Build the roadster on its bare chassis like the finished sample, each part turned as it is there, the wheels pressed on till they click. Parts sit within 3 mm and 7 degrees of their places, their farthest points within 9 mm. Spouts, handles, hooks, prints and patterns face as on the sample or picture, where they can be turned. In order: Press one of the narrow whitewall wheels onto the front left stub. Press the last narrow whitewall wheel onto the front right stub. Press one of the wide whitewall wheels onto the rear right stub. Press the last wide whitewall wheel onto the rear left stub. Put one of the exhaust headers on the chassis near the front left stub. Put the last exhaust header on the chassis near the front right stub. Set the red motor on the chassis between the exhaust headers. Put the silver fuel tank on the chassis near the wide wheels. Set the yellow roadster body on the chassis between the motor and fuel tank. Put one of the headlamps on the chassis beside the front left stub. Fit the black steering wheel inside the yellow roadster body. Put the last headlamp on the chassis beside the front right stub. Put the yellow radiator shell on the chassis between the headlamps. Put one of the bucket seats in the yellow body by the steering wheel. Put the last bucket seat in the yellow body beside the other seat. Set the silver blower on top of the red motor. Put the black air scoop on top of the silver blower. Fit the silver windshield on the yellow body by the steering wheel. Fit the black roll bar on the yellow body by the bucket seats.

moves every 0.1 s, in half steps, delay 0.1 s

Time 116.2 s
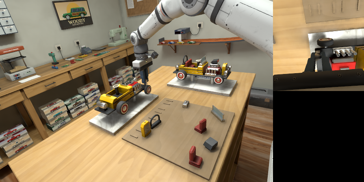C526 R498590449501600500437501422015e544499376

R500516500
R500512500
hold
hold
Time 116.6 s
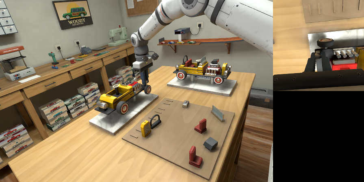C526 R498591449501600500437501422015e544499376

R500506500
R500500500499500498510
R500500500500500500509
R500500500500500500500
hold
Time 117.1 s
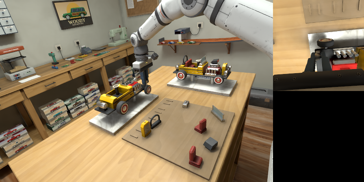C526 R498591449501600500437501422015e544499376

hold
hold
hold
R500478500
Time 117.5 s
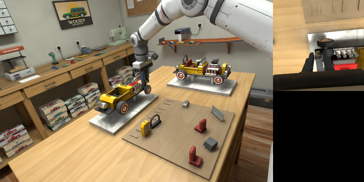C526 R498591449501600500437500422024e544499376

R500458500
R501434497
R501426488500496500500
R496424457500480500500
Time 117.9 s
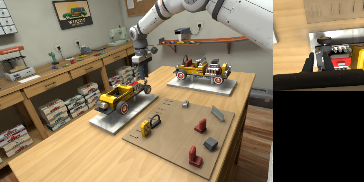C526 R498582449501600500437501422024e544496374

R493434423500460500506
R490458391500436500500
R491486375500422500500
R491510366497418499500
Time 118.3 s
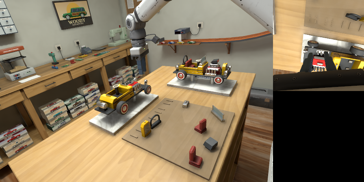C526 R496571432501600501467501406030e547482363

R491522366497420499500
R491532370500424500500
R492540372500424500500
R493550374498424501500
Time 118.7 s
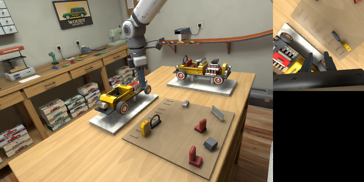C526 R494576404501600501523501403030e548469348

R493558378497426499500
R492568390499436498500
R493574407500450500500
R496566439498472501500
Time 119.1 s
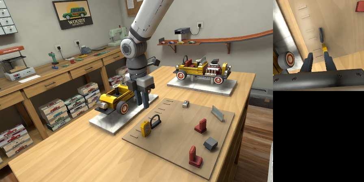C526 R492589380501600500567500426030e546466338

R498548470498488501500
R499526489
hold
hold
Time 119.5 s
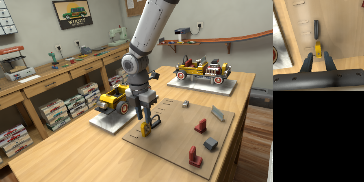C526 R492597374501600500574499432030e541468338

hold
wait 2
R501510502500496500500
R501522502500490500500
R501530502
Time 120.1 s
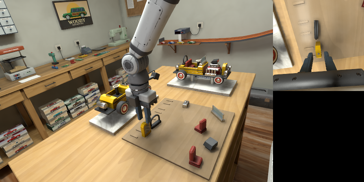C526 R492598374501600500574499433030e541469338

R501530502
R500524500
R500518500
hold
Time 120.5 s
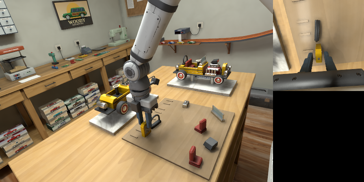C526 R492604374501600500576499435030e538472340

hold
R500500500500500500470
R500500500
hold
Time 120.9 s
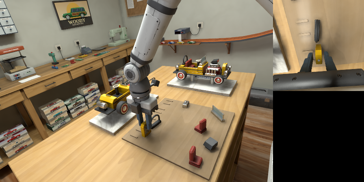C526 R492605374501600500576499435030e537472341

hold
hold
hold
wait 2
R502480499
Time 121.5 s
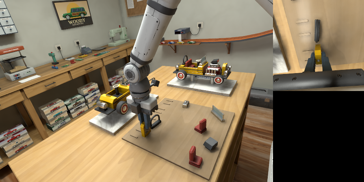C526 R492605374501600500576499435015e537472341

R501458502
R500428509500496500500
R499406521500492500500
R497394544500480500500
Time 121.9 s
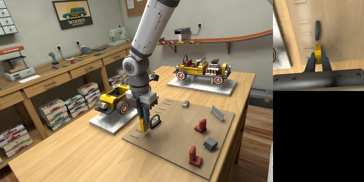C526 R492597375501600500577499436015e541468338

R496394567500464500500
R495406588500446500500
R493418602500434500500
R493432611500430500500
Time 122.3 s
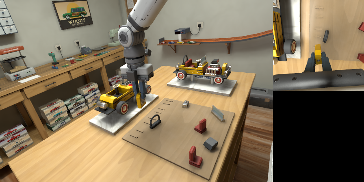C526 R491576388500600499590499457015e549464338

R492444618500428500500
R495458623502426499500
R495468628503424501500
R493482629501422502500
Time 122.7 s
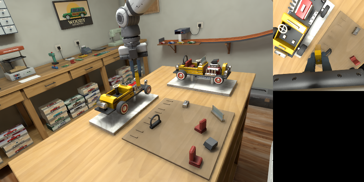C526 R490564412501600499600499507015e548470349

R493496629501420502500
R492520627502422499500
R495542619503428501500
R495572592503448501500
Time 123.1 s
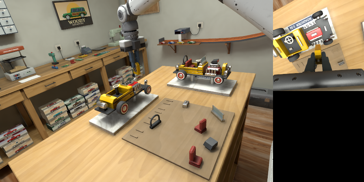C526 R489563439501600499581500559015e543487366

R497590562503472501500
R497580530503488501500
R498554510
R498526501
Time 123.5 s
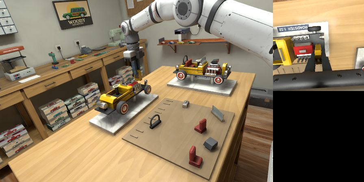C526 R488579453501600499563500578015e539506377

R499508498
hold
hold
hold
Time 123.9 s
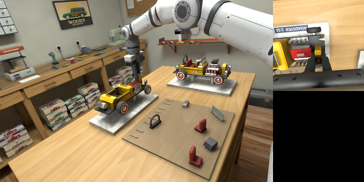C526 R488582453501600500563500578015e539507377

hold
R500508500
R500514500
R500518500
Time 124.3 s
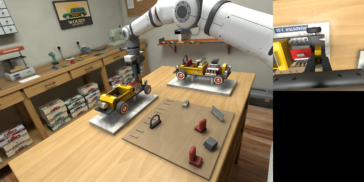C526 R488583453501600500563500578015e539507377

R502516499
R501516497
R500516500
R500514500
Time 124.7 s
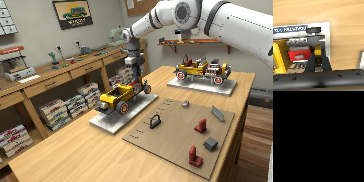C526 R488586453500600500563500578015e539508378

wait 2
R500506500
R500500500498500501510
R500500500498500501509
hold
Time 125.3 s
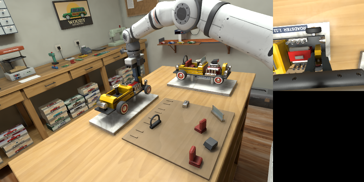C526 R488586453500600499563500578015e539508378

hold
hold
hold
R502480499
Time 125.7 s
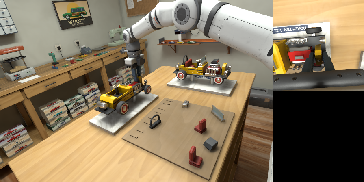C526 R488586453500600499563501578024e539508378

R502462499
R501442497
R503434492
R509432469499500498500
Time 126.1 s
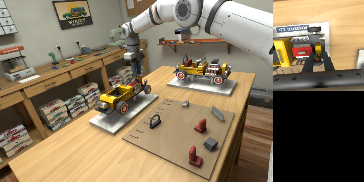C526 R488578453500600499563501578024e539506377

R520438438499500498522
R529456407498500496500
R537476387497500495500
R540494379496498496500
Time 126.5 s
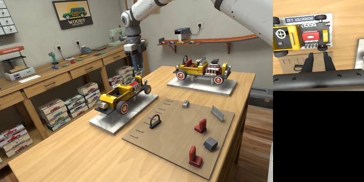C526 R493567438502600499563500578031e543489368

R539504377496498496500
R539510377495498494500
R540516379
R539520382496500496500
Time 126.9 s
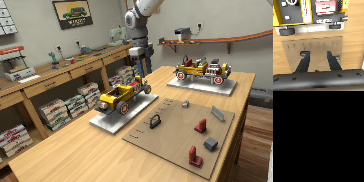C526 R501568413505600496562500579046e550471352

R541524381496500496500
R539526382495498494500
R539530382495498494500
R539532382496498496500
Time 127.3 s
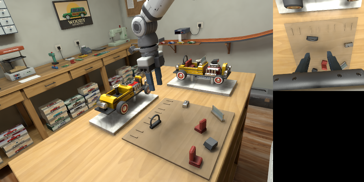C526 R509573388509599494561500579046e556461339

R539534382496498496500
R538536385496500496500
R539542386496500496500
R537546387496498496500
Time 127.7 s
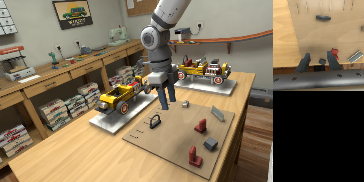C526 R517581364511599492561500580046e559456328

R536550390496498496500
R532556399
R528558414496500497500
R520552443
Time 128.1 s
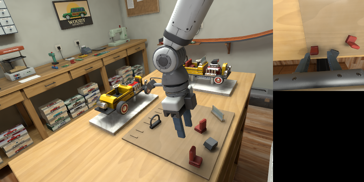C526 R524592342514599490560499580046e559455322

R512540470
R504522489
hold
hold
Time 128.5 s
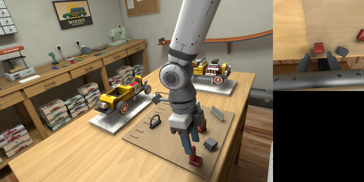C526 R526599336515598489560500580046e553457322

hold
R501510502
R501520502500498500500
R503526501
R500526500
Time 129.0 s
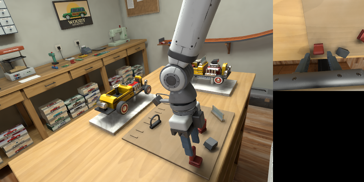C526 R526601336515598489559500580046e551458324

R500522500
R500516500
R500508500
hold
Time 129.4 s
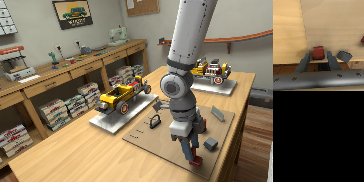C526 R526605336515598489559500581046e547460326

R500500500
R500500500500500500460
R500500500500500500460
R500500500500500500460
R500500500500500500460
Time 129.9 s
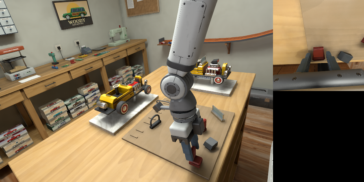C526 R527606336515598489559500581037e546461326

R500500500500500500467
hold
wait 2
R497482504
R492462511500498500500
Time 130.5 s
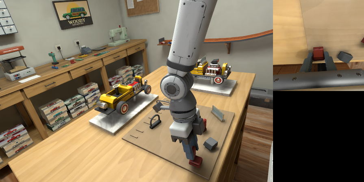C526 R526605336515598489559500581031e546461326

R476440528501490502500
R458428546501480502500
R440428564500468504500
R432434574500458504500
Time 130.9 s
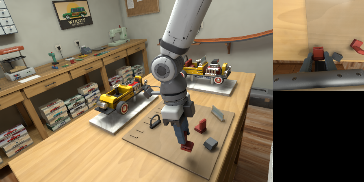C526 R520593343515598491551501586031e554457323

R425442582502452504500
R422448584502448504500
R421456587502448504500
R422460589502450504500
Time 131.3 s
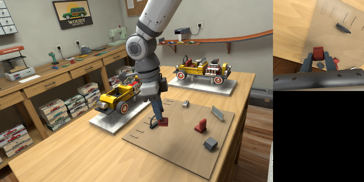C526 R504581360514599496518502598031e553458326

R418464591504452503500
R417466589503452501500
R418472591503450501500
R418474591503450501500
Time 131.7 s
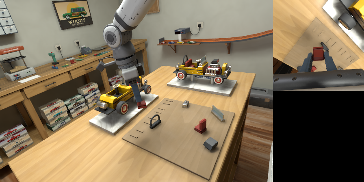C526 R487574379514599501482501598031e545464333

R417478593504448498500
R416482591504446498500
R414490592504446498500
R417496593504446498500
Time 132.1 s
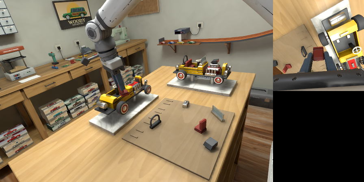C526 R470569398513599508447501585031e534475342

R421510587503452496500
R430522578501462497500
R451530554502478499500
R474530529
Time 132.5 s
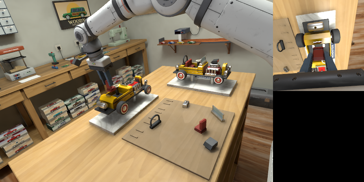C526 R455572416513598512424502565031e522495353

R491518509
hold
hold
hold
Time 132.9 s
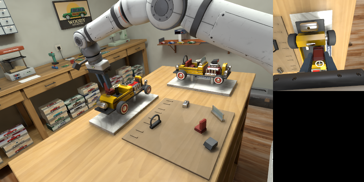C526 R453575418512598513423501564031e519502355

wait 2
R502512499
R503526501
R501532502
R501528502
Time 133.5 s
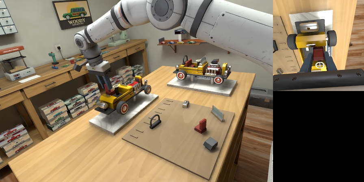C526 R453578418512598513423501564031e519503355

R500522500
R502518499
R502516499
R500516500
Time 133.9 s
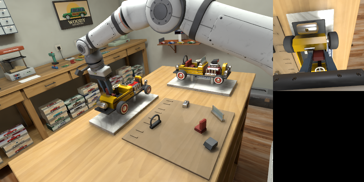C526 R453583418512598513423501564031e518504356

R500512500
hold
hold
R500504500
R500500500498500501510
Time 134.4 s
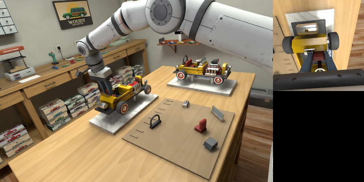C526 R453584418512598514423501564031e518505356

R500500500498500501509
hold
hold
hold
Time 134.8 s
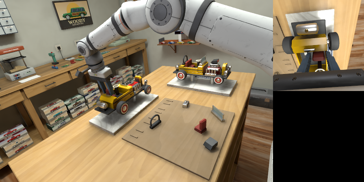C526 R453584418512598513423501564040e518505356

hold
R502480499
R502460499
R502440499
R509434496
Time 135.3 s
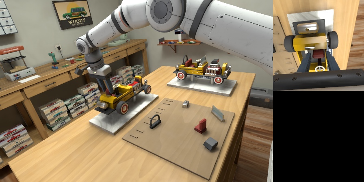C526 R453580418512598513423501564040e519503356

R533432481
R563438466499504503486
R590456452497508504500
R604476445496512504500
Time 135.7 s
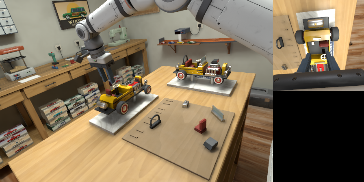C526 R459567415511599513423501564040e525490352

R610496442496512504500
R612504442496512504500
R611514440496510504500
R610520442495510503500
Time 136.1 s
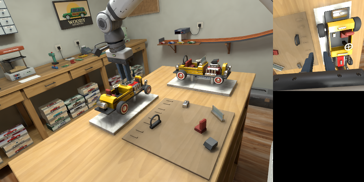C526 R482565403508599510429499570026e542470342

R610526442495512503500
R610528442495512503500
R610534442495510503500
R606538444495510503500
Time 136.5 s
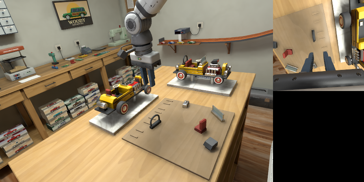C526 R504570391505600506435499576026e557459334

R604544445495510503500
R604548448495510503500
R602554449496510504500
R596560451495510503500
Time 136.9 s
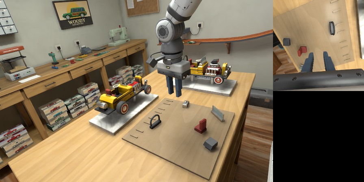C526 R526579379503600502440500580026e567454328

R584570458496508502500
R568574466498506501500
R543564478
R521546489
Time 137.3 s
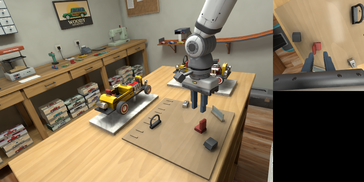C526 R544593370500600500445501584026e570454331

R507524496
hold
R500500500
hold
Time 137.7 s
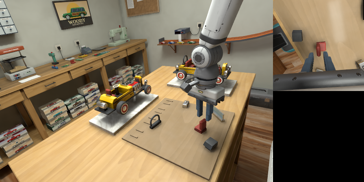C526 R547599368500600499445501584026e568456335

R498502501
R500516500
R500528500
R500532500
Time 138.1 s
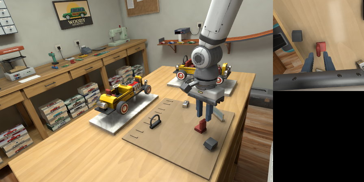C526 R547600368500600499445501584026e567456337

R500524500500502500500
R502512499
hold
R500500500
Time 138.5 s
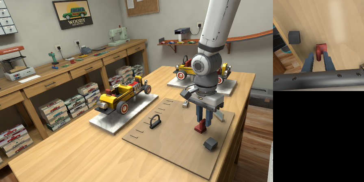C526 R547605368501600499446501584026e564459341

R500500500500500500474
hold
hold
hold
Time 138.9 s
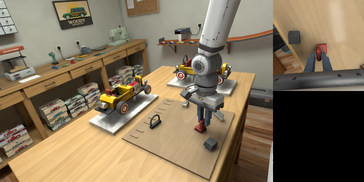C526 R547605368501600499446501584013e564459341

hold
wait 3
R493480504
R480460510500504500500
R453440522500516500500
